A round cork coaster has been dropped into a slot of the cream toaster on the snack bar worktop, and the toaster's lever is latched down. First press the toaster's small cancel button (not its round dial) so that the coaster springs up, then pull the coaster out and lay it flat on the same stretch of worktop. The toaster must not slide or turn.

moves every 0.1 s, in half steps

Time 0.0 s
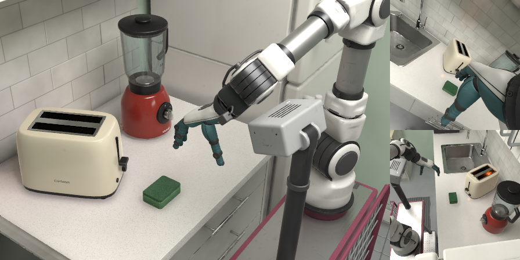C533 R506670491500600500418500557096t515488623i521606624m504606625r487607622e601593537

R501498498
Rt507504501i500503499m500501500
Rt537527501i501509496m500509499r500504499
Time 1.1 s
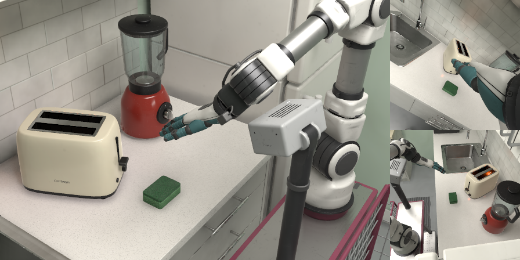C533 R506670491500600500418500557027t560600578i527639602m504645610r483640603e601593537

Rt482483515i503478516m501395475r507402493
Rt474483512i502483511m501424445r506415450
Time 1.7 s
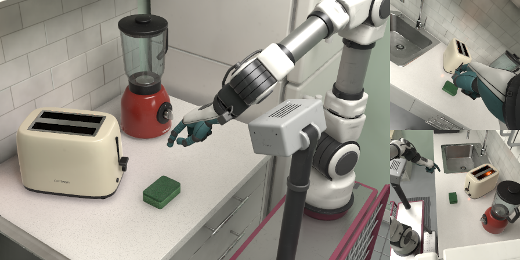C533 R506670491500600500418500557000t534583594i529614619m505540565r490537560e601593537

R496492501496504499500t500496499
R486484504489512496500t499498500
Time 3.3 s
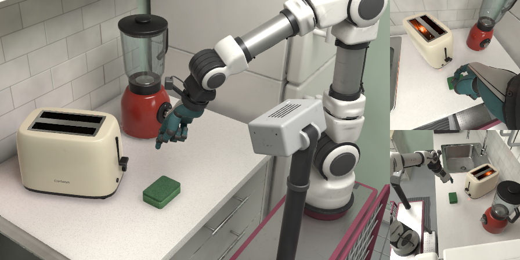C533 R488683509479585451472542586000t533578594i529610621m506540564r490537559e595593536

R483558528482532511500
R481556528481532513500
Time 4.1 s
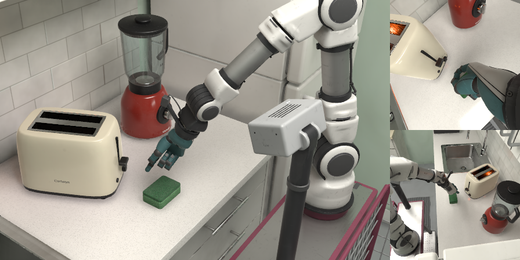C533 R475706518443562446497564577000t533578594i529610621m506540564r490537559e579595534

R461532498479526514500
R459526496481522513500
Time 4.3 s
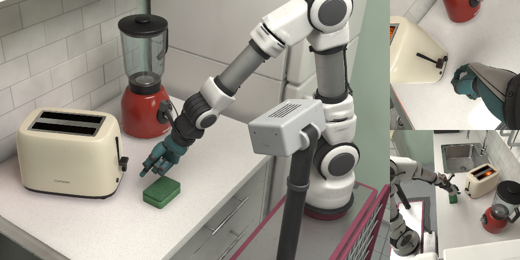C533 R471709518435555447501570571000t533578594i529610621m506540564r490537559e574596532

R462516494484518512500
R470508495489514509500
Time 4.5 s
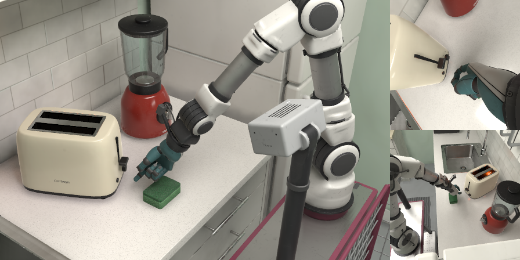C533 R466711518429549449502574567000t533578594i529610621m506540564r490537559e569597529

R482502497492510504500
hold
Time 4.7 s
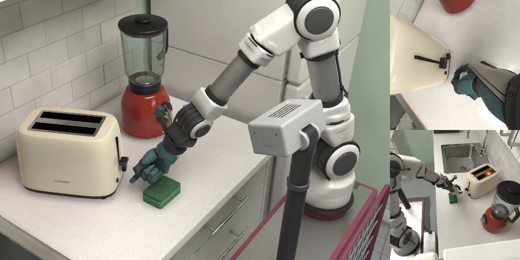C533 R464712517426546450503576565000t533578594i529610621m506540564r490537559e567598527

hold
hold
hold
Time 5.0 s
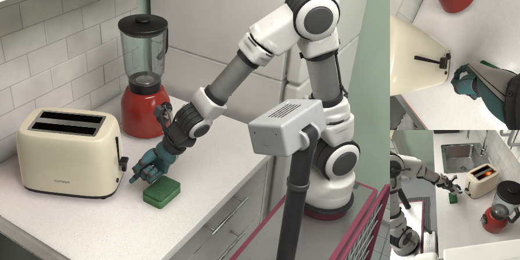C533 R464712517426546450504576564000t533578594i529610621m506540564r490537559e567598527

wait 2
R503496497
hold
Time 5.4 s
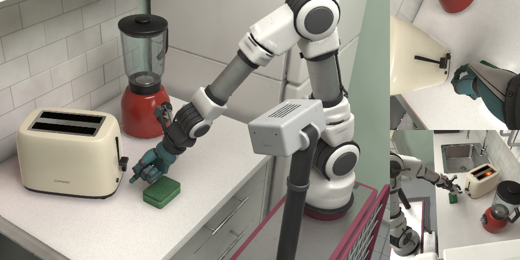C533 R464712517426546450504576564000t533578594i529610621m506540564r490537559e568598527

hold
R498498499
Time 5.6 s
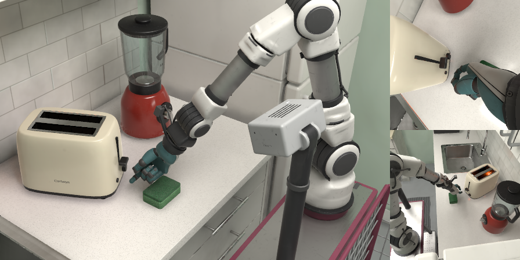C533 R464711517426546450504576564000t533578594i529610621m506540564r490537559e568598527

R489500501499500502500
R479502502
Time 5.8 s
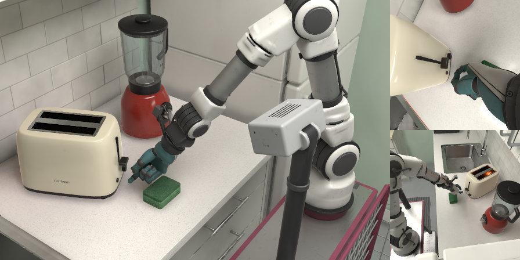C533 R462712518426545450503577564000t533578594i529610621m506540564r490537559e567598527

R474502502
R476500503
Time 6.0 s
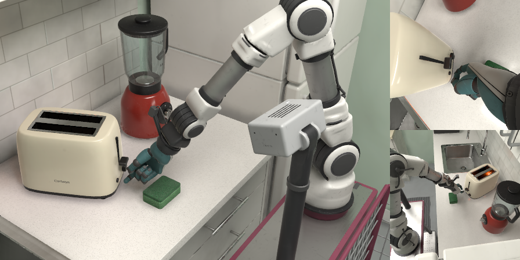C533 R459712518426545450503577564000t533578594i529610621m506540564r490537559e564599528

R481498500
R485498500
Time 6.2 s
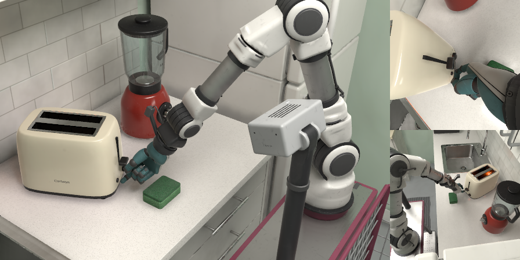C533 R457712518426545450503577564000t533578594i529610621m506540564r490537559e562600528

R489496501
R492498500
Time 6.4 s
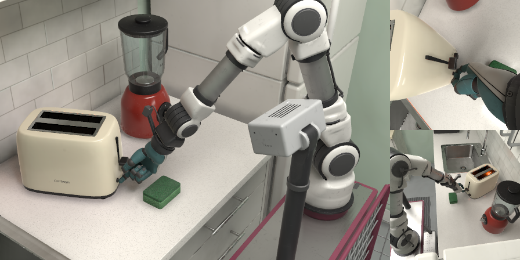C533 R456712518426545450503577564000t533578594i528610621m506540564r490537559e561600529

R494498500
hold
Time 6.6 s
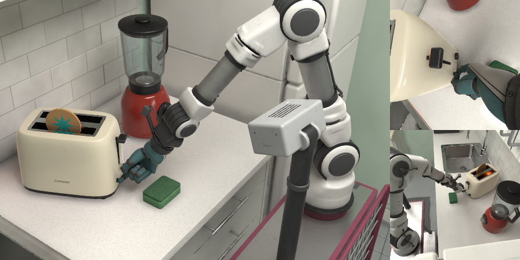C533 R456712519426545450504577564000t533578594i528610621m506540564r490537559e561600529

hold
Ri502500500
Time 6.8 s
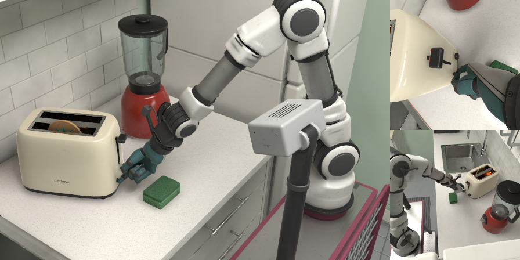C533 R456712519426545450504577564000t533578594i528610621m506540564r490537559e561600529

R505496497
R522488496
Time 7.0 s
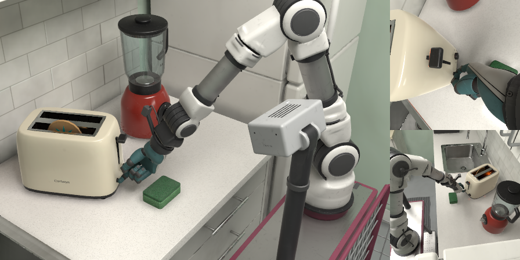C533 R456712518426545450504577564000t533578594i528611621m506540564r490537559e561600529

R540478494i502499500
R544460493i500499500
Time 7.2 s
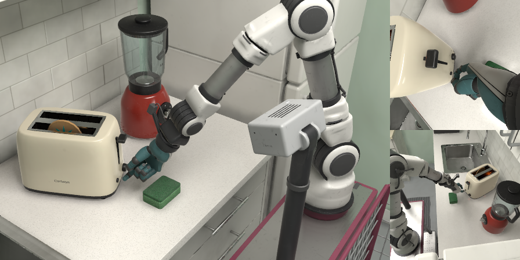C533 R461710518426545450503577564000t533578594i530610621m506540564r490537559e565599529

R538446493e565482508
R529448494
